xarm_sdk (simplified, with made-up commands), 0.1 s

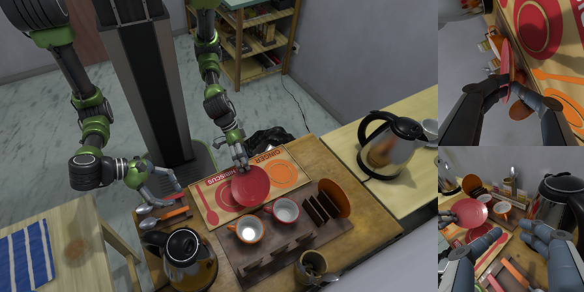R 504 -36 199, 60 65 -47, 73 -68 0, 26, tips 0 -22 146, 12 21 146, -12 21 146. L 438 219 101, 93 -1 -37, -31 51 -80, 0, tips 0 7 143, 12 -7 146, -12 -7 147. Base. Camera 871 -9 865, -58 18 -80, 33 94 -3
right.set_servo_cartesian([504.0, -36.2, 199.1, -179.6, -62.0, 46.5])
right.set_gripper_position(175)
right.move_thumb(0.0, -22.4, 145.6)
right.move_index(11.5, 20.6, 146.2)
right.move_middle(-11.5, 20.6, 146.2)
left.set_servo_cartesian([437.5, 218.7, 101.3, -114.5, 28.0, -102.6])
left.set_gripper_position(0)
left.move_thumb(0.0, 6.7, 143.4)
left.move_index(11.5, -6.9, 146.2)
left.move_middle(-11.5, -7.3, 146.5)
base.move(0.0, 0.0, 0.0)

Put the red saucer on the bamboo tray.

right.set_servo_cartesian([503.9, -36.2, 199.1, -179.6, -62.0, 46.5])
right.set_gripper_position(179)
right.move_thumb(0.0, -22.3, 145.4)
right.move_index(11.5, 21.0, 146.3)
right.move_middle(-11.5, 21.0, 146.3)
left.set_servo_cartesian([420.9, 180.4, 73.5, -110.2, 9.9, -95.0])
left.move_thumb(0.0, -20.5, 125.7)
left.move_index(11.5, 18.3, 132.0)
left.move_middle(-11.5, 19.3, 131.0)
base.move(0.1, 0.0, 0.0)
